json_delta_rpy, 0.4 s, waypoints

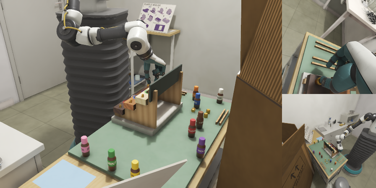R 402 -319 103, 0 -3 -100, 53 85 -2, 12, tips 16 27 124, 15 65 125, 6 44 74, -10 41 66, -22 39 59. Base. Camera 648 -1280 513, -27 86 -43, 95 30 0

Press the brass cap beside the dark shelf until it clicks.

{"arm": {"position": {"x": -2.7, "y": -1.7, "z": -3.2}, "rotation": {"roll": 1.4, "pitch": -0.1, "yaw": 0.0}, "thumb": {"thumb_x": -0.6, "thumb_y": -0.3, "thumb_z": 0.2}, "index": {"index_x": -0.3, "index_y": -0.2, "index_z": -0.1}, "middle": {"middle_x": -0.2, "middle_y": 0.2, "middle_z": 0.2}, "ring": {"ring_x": 0.0, "ring_y": 0.1, "ring_z": 0.1}, "little": {"little_x": 0.4, "little_y": 0.4, "little_z": -0.3}}}
